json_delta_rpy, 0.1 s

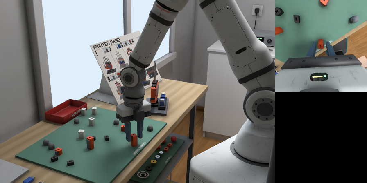R 423 183 47, -1 0 -100, -18 -98 0, 35. Base. Camera -359 812 600, 72 -59 -36, -64 -77 0

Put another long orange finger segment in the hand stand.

{"arm": {"grip": 0.00}}
